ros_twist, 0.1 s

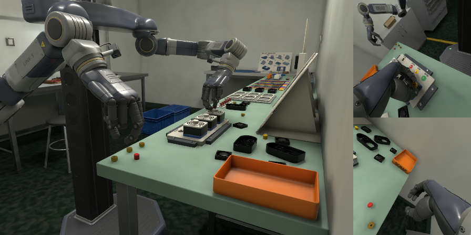R 450 -415 100, 0 0 -100, 100 0 0, 23, tips 15 28 124, 24 66 126, 6 66 125, -10 40 66, -22 39 59. L 464 85 69, 1 1 -100, 34 94 1, 17, tips 15 -30 125, 23 -63 125, 6 -62 125, -10 -40 65, -21 -39 59. Base. Camera 775 -791 267, -45 85 -26, 88 47 0

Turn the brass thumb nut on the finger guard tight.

right_twist: {linear: {x: 0.000, y: 0.000, z: 0.000}, angular: {x: 0.00, y: 0.00, z: 0.00}}
right_gripper: {position: 0.023}
right_thumb: {thumb_x: 0.000, thumb_y: 0.000, thumb_z: 0.000}
right_index: {index_x: 0.000, index_y: 0.000, index_z: 0.000}
right_middle: {middle_x: 0.000, middle_y: 0.000, middle_z: 0.000}
right_ring: {ring_x: 0.000, ring_y: 0.000, ring_z: 0.000}
right_little: {little_x: 0.000, little_y: 0.000, little_z: 0.000}
left_twist: {linear: {x: -0.003, y: 0.001, z: 0.000}, angular: {x: -0.01, y: -0.01, z: 1.79}}
left_gripper: {position: 0.017}
left_thumb: {thumb_x: 0.000, thumb_y: 0.000, thumb_z: 0.000}
left_index: {index_x: 0.000, index_y: 0.000, index_z: 0.000}
left_middle: {middle_x: 0.000, middle_y: 0.000, middle_z: 0.000}
left_ring: {ring_x: 0.000, ring_y: 0.000, ring_z: 0.000}
left_little: {little_x: 0.000, little_y: 0.000, little_z: 0.000}
cmd_vel: {linear: {x: 0.000, y: 0.000}, angular: {z: 0.00}}
